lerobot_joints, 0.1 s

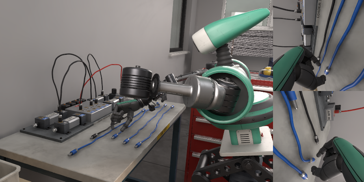R joints 114 75 -108 134 31 -94 46, 487 -356 38, 0 -69 -73, 100 0 0, 15, tips 15 25 124, 15 68 125, 7 43 74, -10 40 66, -21 39 59. L joints 117 37 -110 125 47 -112 68, 487 192 38, -1 73 -69, -100 -1 0, 15, tips 15 -25 124, 15 -68 125, 6 -43 74, -10 -40 66, -22 -40 60. Torso joints 134. Base. Camera 43 1060 413, 38 -90 -21, -92 -40 5
{"right_j1.pos": 114.3, "right_j2.pos": 75.1, "right_j3.pos": -108.2, "right_j4.pos": 134.1, "right_j5.pos": 31.4, "right_j6.pos": -94.0, "right_j7.pos": 46.2, "right_grip.pos": 16, "right_thumb_x.pos": 14.8, "right_thumb_y.pos": 25.5, "right_thumb_z.pos": 124.2, "right_index_x.pos": 15.0, "right_index_y.pos": 68.0, "right_index_z.pos": 125.0, "right_middle_x.pos": 6.7, "right_middle_y.pos": 43.5, "right_middle_z.pos": 73.9, "right_ring_x.pos": -9.7, "right_ring_y.pos": 40.0, "right_ring_z.pos": 66.1, "right_little_x.pos": -21.2, "right_little_y.pos": 39.1, "right_little_z.pos": 59.4, "left_j1.pos": 116.7, "left_j2.pos": 36.7, "left_j3.pos": -110.1, "left_j4.pos": 124.8, "left_j5.pos": 46.7, "left_j6.pos": -112.1, "left_j7.pos": 68.4, "left_grip.pos": 16, "left_thumb_x.pos": 15.1, "left_thumb_y.pos": -25.3, "left_thumb_z.pos": 124.1, "left_index_x.pos": 15.1, "left_index_y.pos": -68.1, "left_index_z.pos": 124.8, "left_middle_x.pos": 6.3, "left_middle_y.pos": -43.4, "left_middle_z.pos": 74.0, "left_ring_x.pos": -9.9, "left_ring_y.pos": -40.3, "left_ring_z.pos": 65.8, "left_little_x.pos": -21.8, "left_little_y.pos": -39.5, "left_little_z.pos": 59.7, "t1.pos": 134.1, "forward.pos": 0.0, "left.pos": 0.0, "turn_left.pos": 0.0}

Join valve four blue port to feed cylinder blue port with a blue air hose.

{"right_j1.pos": 113.7, "right_j2.pos": 71.6, "right_j3.pos": -109.6, "right_j4.pos": 133.9, "right_j5.pos": 27.6, "right_j6.pos": -99.1, "right_j7.pos": 45.7, "right_grip.pos": 16, "right_thumb_x.pos": 14.8, "right_thumb_y.pos": 25.6, "right_thumb_z.pos": 124.2, "right_index_x.pos": 14.9, "right_index_y.pos": 68.0, "right_index_z.pos": 125.0, "right_middle_x.pos": 6.7, "right_middle_y.pos": 43.7, "right_middle_z.pos": 74.0, "right_ring_x.pos": -9.7, "right_ring_y.pos": 40.0, "right_ring_z.pos": 66.1, "right_little_x.pos": -20.9, "right_little_y.pos": 39.1, "right_little_z.pos": 59.3, "left_j1.pos": 119.1, "left_j2.pos": 33.6, "left_j3.pos": -113.1, "left_j4.pos": 123.8, "left_j5.pos": 48.1, "left_j6.pos": -113.3, "left_j7.pos": 69.0, "left_grip.pos": 16, "left_thumb_x.pos": 15.2, "left_thumb_y.pos": -24.8, "left_thumb_z.pos": 124.4, "left_index_x.pos": 15.0, "left_index_y.pos": -68.6, "left_index_z.pos": 125.1, "left_middle_x.pos": 5.9, "left_middle_y.pos": -43.6, "left_middle_z.pos": 73.3, "left_ring_x.pos": -9.9, "left_ring_y.pos": -40.3, "left_ring_z.pos": 65.4, "left_little_x.pos": -21.6, "left_little_y.pos": -39.5, "left_little_z.pos": 59.7, "t1.pos": 132.0, "forward.pos": 0.2, "left.pos": 0.1, "turn_left.pos": 0.0}
